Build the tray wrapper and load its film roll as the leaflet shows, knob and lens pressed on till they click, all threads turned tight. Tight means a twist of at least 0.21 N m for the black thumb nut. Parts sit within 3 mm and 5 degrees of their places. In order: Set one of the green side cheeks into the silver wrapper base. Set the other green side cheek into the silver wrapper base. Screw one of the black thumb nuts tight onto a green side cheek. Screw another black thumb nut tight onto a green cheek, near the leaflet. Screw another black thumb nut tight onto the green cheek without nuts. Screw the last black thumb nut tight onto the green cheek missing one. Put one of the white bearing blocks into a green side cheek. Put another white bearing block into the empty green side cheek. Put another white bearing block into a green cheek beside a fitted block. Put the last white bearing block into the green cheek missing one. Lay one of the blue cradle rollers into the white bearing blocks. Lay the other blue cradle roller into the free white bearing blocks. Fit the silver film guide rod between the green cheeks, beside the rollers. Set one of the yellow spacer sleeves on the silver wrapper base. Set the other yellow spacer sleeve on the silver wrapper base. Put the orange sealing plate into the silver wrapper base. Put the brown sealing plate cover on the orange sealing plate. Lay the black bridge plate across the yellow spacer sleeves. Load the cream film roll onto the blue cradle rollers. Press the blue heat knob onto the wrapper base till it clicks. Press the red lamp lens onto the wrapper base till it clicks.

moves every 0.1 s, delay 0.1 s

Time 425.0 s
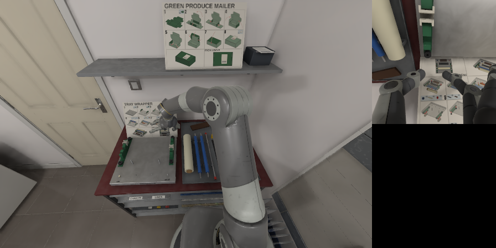C544 R473665408491594534400492496040t500467676i530625657m500531678r470625657e527549317

R548500519
R549500521
R548500524500500501500
R545500525
R545500527500501501500
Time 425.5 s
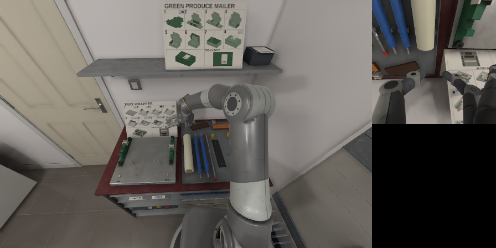C544 R500665420490593534400491495040t500467676i530625657m500531678r470625657e542549320

R544500528
R543500529
R543500530
R542500531500500501500
R542500531
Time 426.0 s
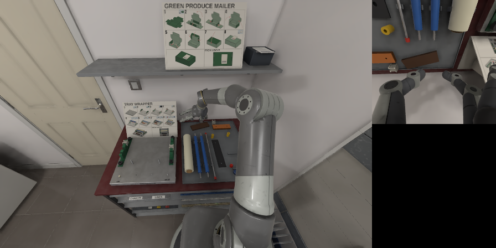C544 R524665437490593534401490496040t500467676i530625657m500531678r470625657e555557327

R543501530
R543503529
R543506529501501501500
R544509527
R543515524
